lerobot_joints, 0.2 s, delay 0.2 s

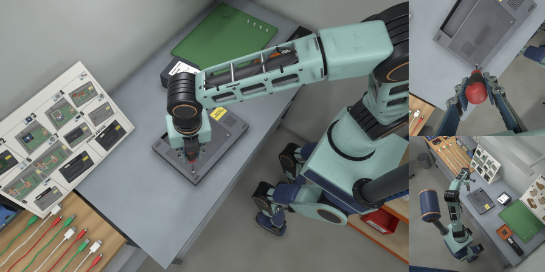R joints -62 25 -21 91 10 66 79, 380 368 197, 0 0 -100, -64 -77 0, 31. Torso joints 355. Base. Camera 177 574 884, 27 -36 -89, -79 -61 0
{"j1.pos": -62.3, "j2.pos": 25.2, "j3.pos": -21.0, "j4.pos": 91.2, "j5.pos": 9.5, "j6.pos": 65.6, "j7.pos": 79.1, "grip.pos": 23, "t1.pos": 354.9, "forward.pos": 0.0, "left.pos": 0.0, "turn_left.pos": 0.0}

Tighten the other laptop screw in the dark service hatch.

{"j1.pos": -55.2, "j2.pos": 23.8, "j3.pos": -11.7, "j4.pos": 91.8, "j5.pos": 5.3, "j6.pos": 65.1, "j7.pos": 28.9, "grip.pos": 16, "t1.pos": 355.3, "forward.pos": 0.0, "left.pos": 0.0, "turn_left.pos": 0.0}
